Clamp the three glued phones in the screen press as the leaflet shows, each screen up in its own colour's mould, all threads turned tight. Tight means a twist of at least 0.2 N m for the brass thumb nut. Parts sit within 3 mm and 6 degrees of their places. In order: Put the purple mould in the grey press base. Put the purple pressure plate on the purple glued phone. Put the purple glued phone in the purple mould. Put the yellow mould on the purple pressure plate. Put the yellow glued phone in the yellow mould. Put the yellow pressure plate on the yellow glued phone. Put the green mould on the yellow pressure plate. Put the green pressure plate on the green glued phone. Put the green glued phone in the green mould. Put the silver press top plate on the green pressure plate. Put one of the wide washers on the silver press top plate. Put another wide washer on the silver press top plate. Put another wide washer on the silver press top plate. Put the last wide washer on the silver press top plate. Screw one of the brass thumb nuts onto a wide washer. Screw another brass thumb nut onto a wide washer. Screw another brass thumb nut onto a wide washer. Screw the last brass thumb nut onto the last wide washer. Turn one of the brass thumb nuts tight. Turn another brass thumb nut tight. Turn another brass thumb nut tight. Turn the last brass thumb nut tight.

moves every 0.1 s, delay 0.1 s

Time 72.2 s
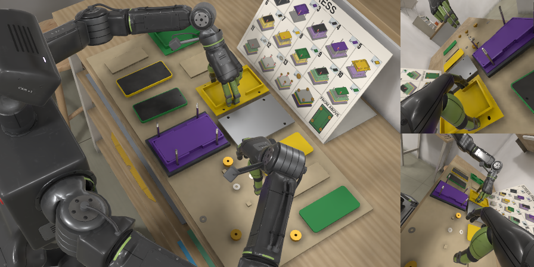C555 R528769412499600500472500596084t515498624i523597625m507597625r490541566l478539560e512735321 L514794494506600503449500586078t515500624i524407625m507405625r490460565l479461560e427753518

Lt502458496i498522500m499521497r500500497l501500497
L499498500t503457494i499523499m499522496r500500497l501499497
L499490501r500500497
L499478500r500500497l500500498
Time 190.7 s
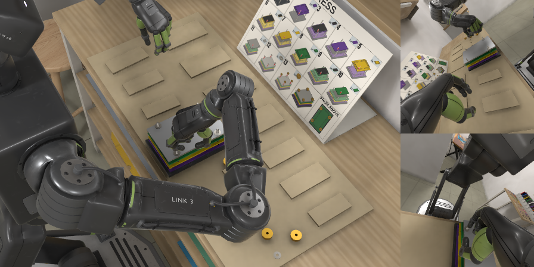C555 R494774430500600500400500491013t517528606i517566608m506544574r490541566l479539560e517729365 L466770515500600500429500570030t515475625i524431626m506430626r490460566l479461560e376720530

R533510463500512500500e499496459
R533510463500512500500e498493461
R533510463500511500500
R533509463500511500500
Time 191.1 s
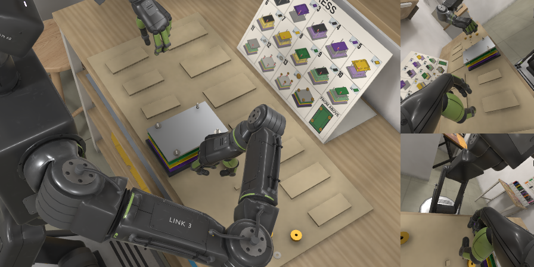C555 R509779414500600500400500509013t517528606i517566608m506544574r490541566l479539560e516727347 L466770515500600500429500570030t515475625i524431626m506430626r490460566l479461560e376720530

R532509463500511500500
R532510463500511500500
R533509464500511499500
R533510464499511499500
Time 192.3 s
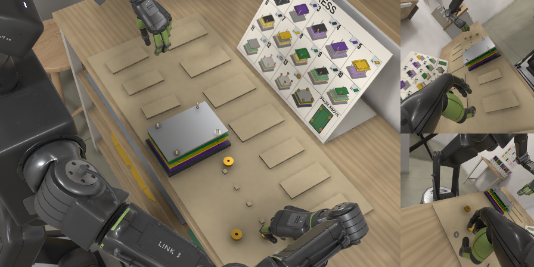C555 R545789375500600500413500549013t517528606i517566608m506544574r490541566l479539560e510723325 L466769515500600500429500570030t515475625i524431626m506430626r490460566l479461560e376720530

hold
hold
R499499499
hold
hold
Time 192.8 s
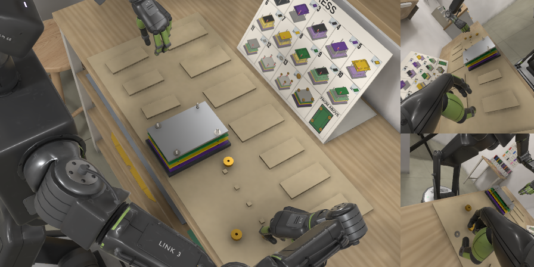C555 R545789375500600500412500548013t517528606i517566608m506544574r490541566l479539560e510724325 L466769515500600500429500570030t515475625i524431626m506430626r490460566l479461560e376720530

hold
hold
hold
R498499501
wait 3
R497505498
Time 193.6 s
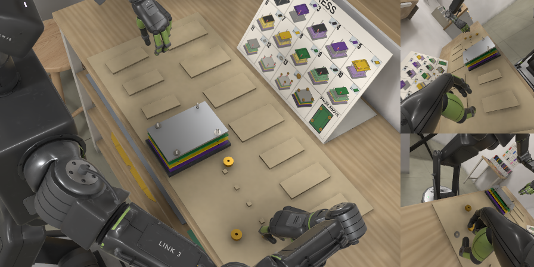C555 R545789375500600500412500548013t517528606i517566608m506544574r490541566l479539560e510724325 L466769515500600500429500570030t515475625i524431626m506430626r490460566l479461560e376720530

R495513497
R495518497
R497520497
R498516498
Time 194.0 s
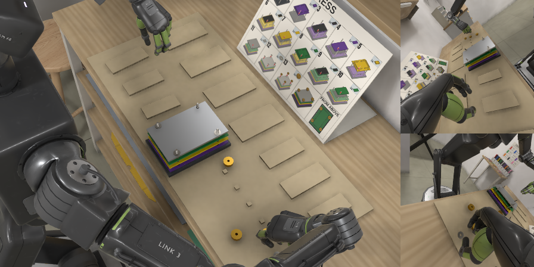C555 R543795374500600500413500548013t517528606i517566608m506544574r490541566l479539560e509726325 L466769515500600500429500570030t515475625i524431626m506430626r490460566l479461560e376720530

R499511499
R499505500
hold
hold
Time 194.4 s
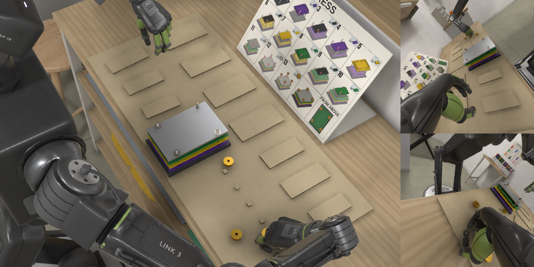C555 R543800374500600500412500548013t517528606i517566607m506544574r490541566l479539560e509728327 L466769515500600500429500570030t515475625i524431626m506430626r490460566l479461560e376720530

Rt501505500i501495500
hold
hold
Rt500502500i500496500
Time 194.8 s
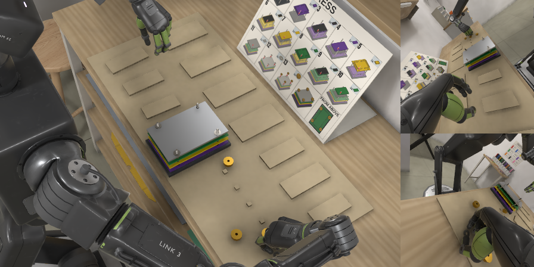C555 R543800374500600500412500548006t518532606i518561607m506544574r490541566l479539560e509728327 L466770515500600500429500570030t515475625i524431626m506430626r490460566l479461560e376720530

Ri500496500
Rt500499500i499500500
Rt500500499i500499499m500500499r500500499l500500499
Rt500502498i500498498m500500497r500500497l500500497
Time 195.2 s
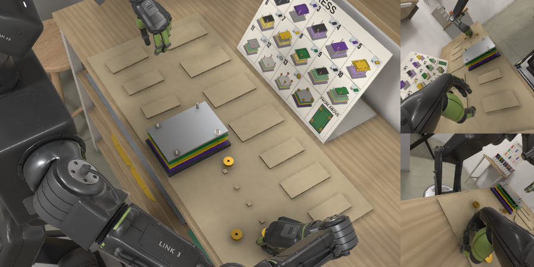C555 R543800374500600500412500548005t517532607i518560608m506544574r490541566l479539560e509728327 L466769515500600500429500570030t515475625i524431626m506430626r490460566l479461560e376720530

Rt501504499i501496499l501500497
R499496500m500500497r500500497
R499492500t500503499m500500497r500500497l501501498
R500491500t500504498i501495498m500500497l500500498
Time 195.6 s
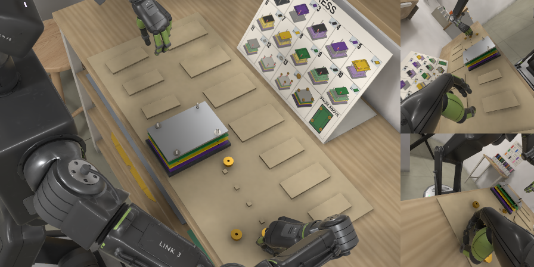C555 R543799374500600500412500548005t518532607i519559608m506544570r491540562l479539556e509728326 L466770515500600500429500570030t515475625i524431626m506430626r490460566l479461560e376720530

R499491500m500500497r500500497l500500498
R499494500m500500497l500500498
hold
R500499499501500500500m500501498r499501498l500501499
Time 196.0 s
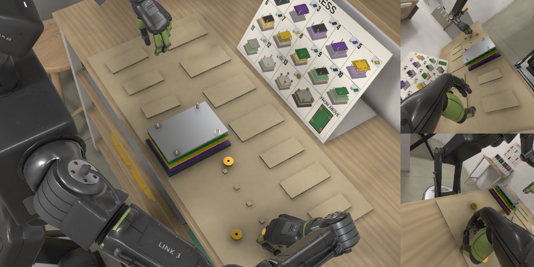C555 R543797374500600500412500548005t518532607i519559608m507544566r491540559l479540554e509727325 L466769515500600500429500570030t515475625i524431626m506430626r490460566l479461560e376720530

hold
R499499499
R499498500i500496498r500501499l500501499
R499491500t500503498r500501500l500501500
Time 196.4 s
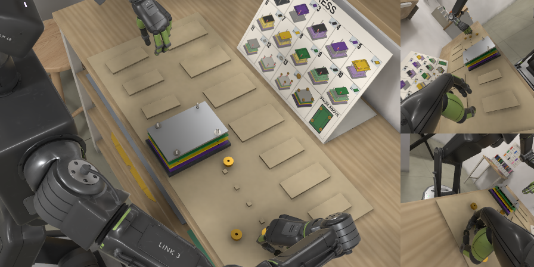C555 R543797374500600501412500548005t518532607i519559608m506545565r490541558l478541553e509727325 L466769515500600500429500570030t515475625i524431626m506430626r490460566l479461560e376720530

R499483500i500497499m500499501r500500501l500500501
R499475500t500502499m500499502r500500502l501499502e502487494
R498468501m500499503r500500502l501499502
R495463506m500500503r500500502
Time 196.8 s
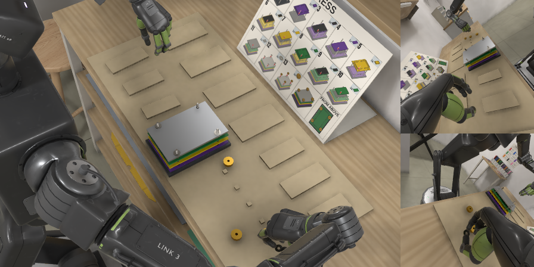C555 R543790374500600501412500548005t518532607i518560608m507544566r490541559l478541553e509723323 L466770515500600500429500570030t515475625i524431626m506430626r490460566l479461560e376720530

R492462514i500498499r500499502l500499502
R488468524m500500502
R484478532r500500502
R481487536t499501499
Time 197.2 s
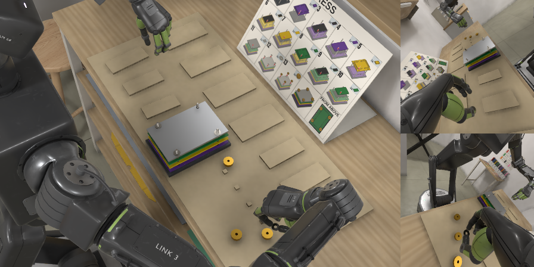C555 R539774382500600501412500548005t518532607i518560608m507544569r490541561l478539556e510719322 L466769515500600500429500570030t515475625i524431626m506430626r490460566l479461560e376720530

R481494538m500500501
R480498539500500500500l501500501
R480499539t500501499e508504521
R480499539m500500501
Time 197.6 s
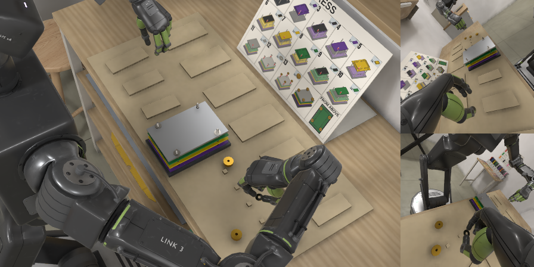C555 R531772399500600500412500548005t517532607i518560608m507544570r490541563l479539557e513721329 L466770515500600500429500570030t515475625i524431626m506430626r490460566l479461560e376720530

R480498538
R480499538
R481499538
R481499538
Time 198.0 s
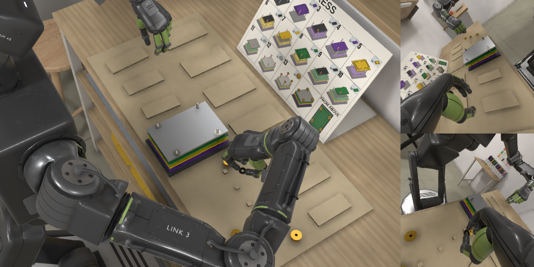C555 R524772415500600500412500548005t518532607i518560608m507543571r490541563l479539557e516724339 L466770515500600500429500570030t515475625i524431626m506430626r490460566l479461560e376720530

R480499539
R480499538e504501532
R480498537e502502532
R481498537e500503534
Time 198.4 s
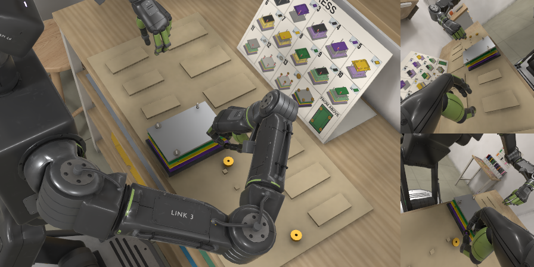C555 R515772433500600500412500548005t518532607i518560608m507543571r490541563l479539557e518726353 L466770515500600500429500570030t515475625i524431626m506430626r490460566l479461560e376720530

R481499538e499502537
R481499538
R481499537
R481498537
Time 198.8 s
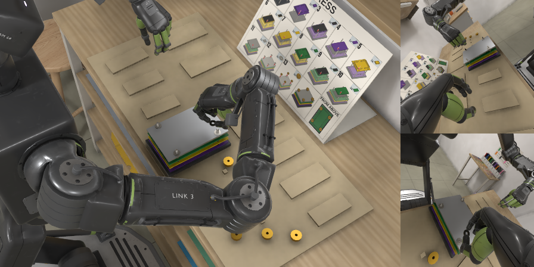C555 R507772450500600500412500548005t518532607i518560608m507543571r490541563l479539557e517727368 L466770515500600500429500570030t515475625i524431626m506430626r490460566l479461560e376720530

R481499537
R483501533
R486503527
R491507516
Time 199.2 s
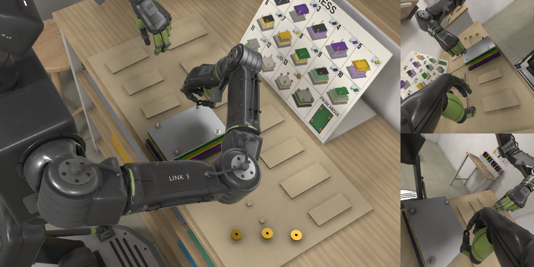C555 R498773468500600500412500548005t518532607i518560608m507543571r490541563l479539557e513727384 L466770515500600500429500570030t515475625i524431626m506430626r490460566l479461560e376720530

R496509505
R499507499
hold
R500499499
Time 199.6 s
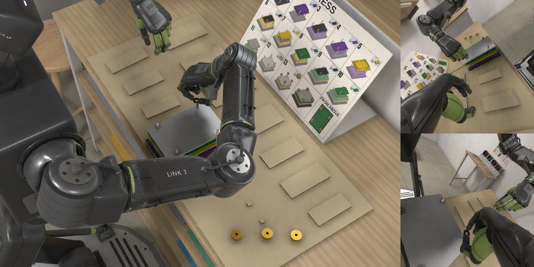C555 R497776471500600500412500548005t518532607i518560608m507543571r490541563l479539557e511729389 L466770515500600500429500570030t515475625i524431626m506430626r490460566l479461560e376720530

hold
hold
hold
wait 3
R500499497
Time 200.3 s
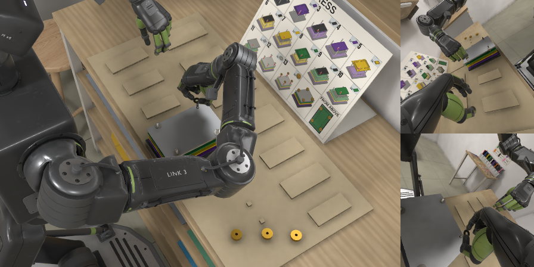C555 R497776471500600501412500548005t518532607i518560608m507543571r490541563l479539557e511729389 L466770515500600500429500570030t515475625i524431626m506430626r490460566l479461560e376720530

hold
hold
hold
R501501498t500503499i501495498m500500499
R502502498499500500500t500503498i501495497m500500497r500500498l500501498
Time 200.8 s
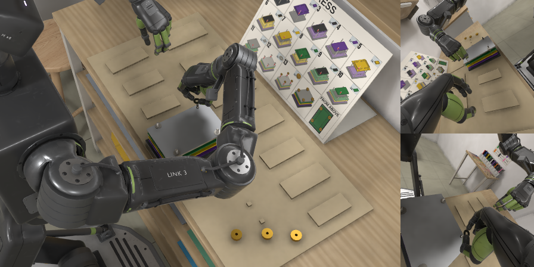C555 R497776471500600501412500548005t518532607i518560608m507543571r490541563l479539557e511729388 L466770515500600500429500570030t515475625i524431626m506430626r490460566l479461560e376720530

R502504498t500504498i501494497r500500497l500500498
R500504499m500500497l500500498
R499504499m500500497r500500497l500501498
hold
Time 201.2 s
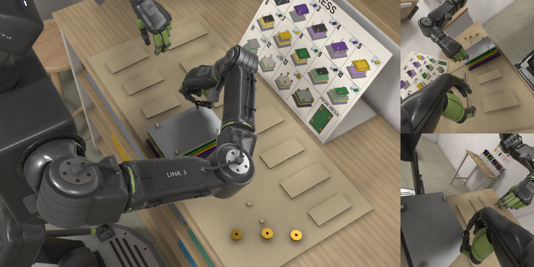C555 R498778471500600499412500548005t518532607i518559608m507544568r490541560l479540555e511729389 L466770515500600500429500570030t515475625i524431626m506430626r490460566l479461560e376720530

R500501500e500497502
R500501500m500501499r500501499l500500499
R499501499
R499501498
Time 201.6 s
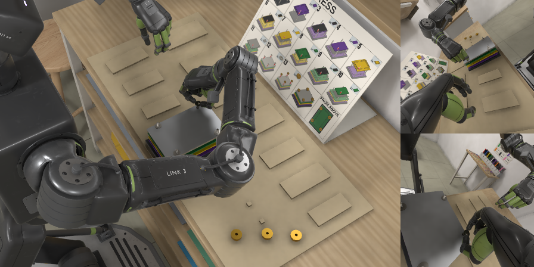C555 R498779471500600500412500548005t518532607i518559608m507544565r490542558l478541553e511729389 L466770515500600500429500570030t515475625i524431626m506430626r490460566l479461560e376720530

R499501498
hold
Ri501496499
hold
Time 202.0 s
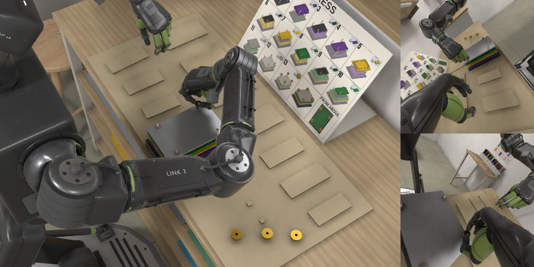C555 R498779471500600500412500548005t517532607i518558607m507545565r490542558l478541553e511729389 L466770515500600500429500570030t515475625i524431626m506430626r490460566l479461560e376720530

hold
hold
hold
R500501499
R500503499
